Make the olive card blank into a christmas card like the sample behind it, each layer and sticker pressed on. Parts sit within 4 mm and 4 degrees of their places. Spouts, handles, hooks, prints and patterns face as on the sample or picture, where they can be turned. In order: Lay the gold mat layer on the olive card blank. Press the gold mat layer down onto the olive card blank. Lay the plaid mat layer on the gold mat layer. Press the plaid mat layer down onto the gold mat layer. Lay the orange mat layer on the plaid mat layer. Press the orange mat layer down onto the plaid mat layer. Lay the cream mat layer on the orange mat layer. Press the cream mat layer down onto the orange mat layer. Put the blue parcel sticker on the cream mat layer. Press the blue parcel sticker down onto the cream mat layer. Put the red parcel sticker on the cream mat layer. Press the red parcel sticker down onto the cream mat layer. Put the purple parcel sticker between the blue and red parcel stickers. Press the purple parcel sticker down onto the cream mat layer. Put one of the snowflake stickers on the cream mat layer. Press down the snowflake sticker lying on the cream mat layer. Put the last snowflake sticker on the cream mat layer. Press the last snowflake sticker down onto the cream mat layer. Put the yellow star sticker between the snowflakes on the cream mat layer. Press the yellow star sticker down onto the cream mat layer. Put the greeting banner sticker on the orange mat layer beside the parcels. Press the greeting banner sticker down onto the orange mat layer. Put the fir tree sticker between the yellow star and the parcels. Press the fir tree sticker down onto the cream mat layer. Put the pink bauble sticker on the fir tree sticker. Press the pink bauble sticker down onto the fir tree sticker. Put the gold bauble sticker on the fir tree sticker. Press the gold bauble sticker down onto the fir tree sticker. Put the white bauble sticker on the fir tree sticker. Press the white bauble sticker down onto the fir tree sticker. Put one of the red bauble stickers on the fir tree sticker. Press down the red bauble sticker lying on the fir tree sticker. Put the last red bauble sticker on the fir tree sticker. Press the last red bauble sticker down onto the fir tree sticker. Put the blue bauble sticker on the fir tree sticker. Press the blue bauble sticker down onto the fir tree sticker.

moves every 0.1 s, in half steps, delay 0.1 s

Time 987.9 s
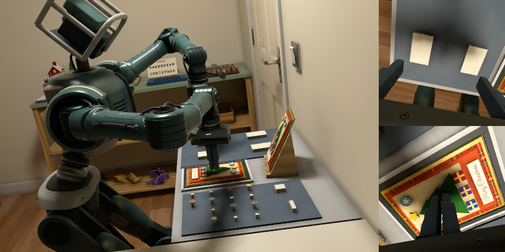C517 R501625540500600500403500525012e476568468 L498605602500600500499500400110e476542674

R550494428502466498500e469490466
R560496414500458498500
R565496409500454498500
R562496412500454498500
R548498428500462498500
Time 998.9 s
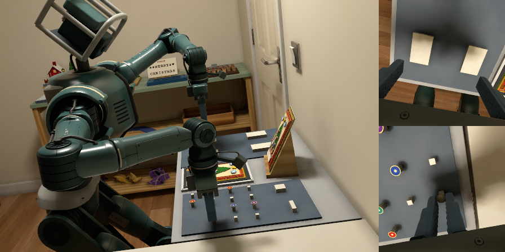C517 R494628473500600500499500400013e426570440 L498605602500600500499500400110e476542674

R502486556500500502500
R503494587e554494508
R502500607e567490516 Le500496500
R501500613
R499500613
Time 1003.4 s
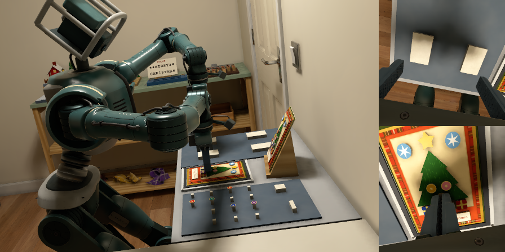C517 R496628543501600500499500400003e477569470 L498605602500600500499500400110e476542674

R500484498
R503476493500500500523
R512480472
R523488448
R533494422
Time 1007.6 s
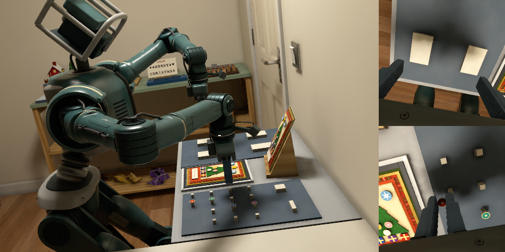C517 R509625516500600501499501400013e463568455 L498605602500600500499500400110e475542674

R490500609
R490500595e556496564
R491500576500500502500e545494556
R495500545
R499500518
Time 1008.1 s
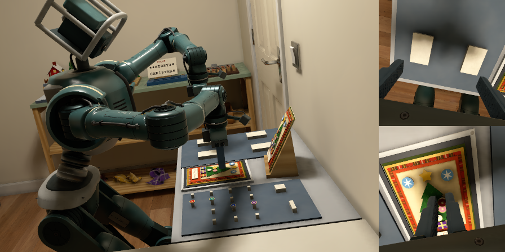C517 R506625542500600500499500400013e479568472 L498605602500600500499500400110e476541673

hold
hold
R500500500
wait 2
R500504500
R500510500
R498516500
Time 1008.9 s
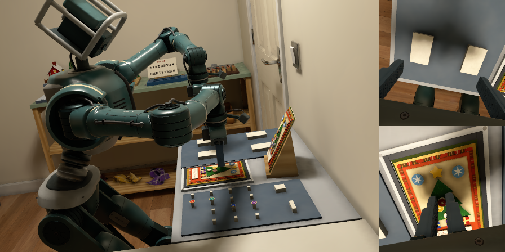C517 R506625543500600500499500400013e479568473 L498605602500600500499500400110e476541674

R498518500
R500512500
R500504500500500500510
R500500500500500500506
hold
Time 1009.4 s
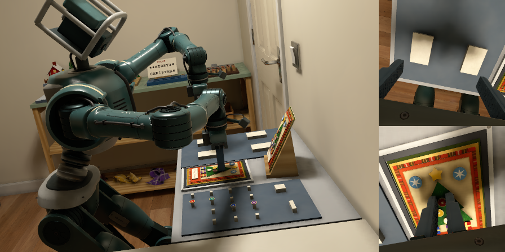C517 R506629543500600500499500400021e479570473 L498605602500600500499500400110e476541674

hold
hold
R500494500
R500488500
R500490500
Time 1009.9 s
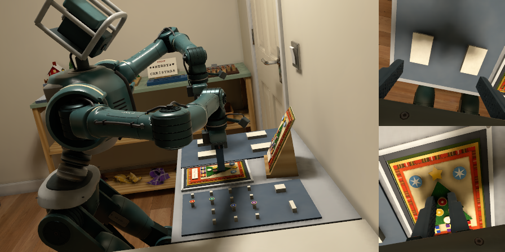C517 R506627543500600500499500400019e479569473 L498605602500600500499500400110e476541674

hold
R500498500
R500498500500500500488
hold
hold
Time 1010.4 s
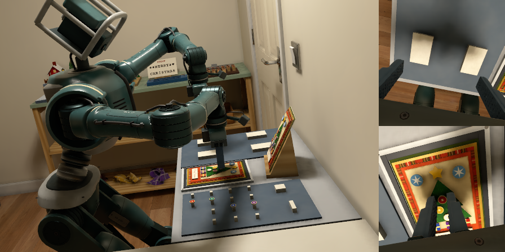C517 R506627543500600500499500400007e479569473 L498605602500600500499500400110e476541674

hold
R500504500
R500510500
R500512500
R500510500
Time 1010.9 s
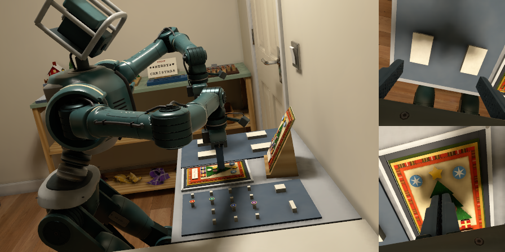C517 R506628543500600500499500400003e479569473 L498605602500600500499500400110e476541674

R500508500
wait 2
R500502500
R500494500
R500484498
R497476494500504498522
R486482474500518500500
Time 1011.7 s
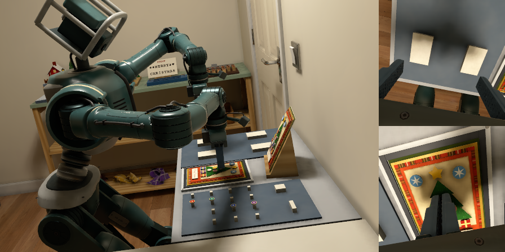C517 R506627543500600500499500400003e479569473 L498605602500600500499500400110e476541674

R475490451500534500500
R461496425500550502500
R452496408500560502500
R447496401498566502500
R447496401498568500500
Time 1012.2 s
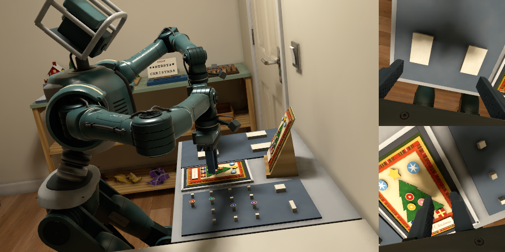C517 R498624529500600501466501406025e468568459 L498605602500600500499500400110e476541674

R447496401498568500500
R449498402500566502500
R455498416500556502500
R466498434498544502500
R480498461498526500500
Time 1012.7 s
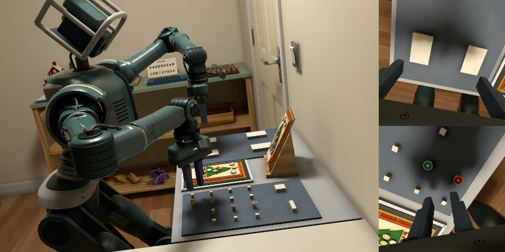C517 R485623504501600501420501440025e439569443 L498605602500600500499500400110e476541674

R491500483
R499500496500502500500
hold
hold
hold
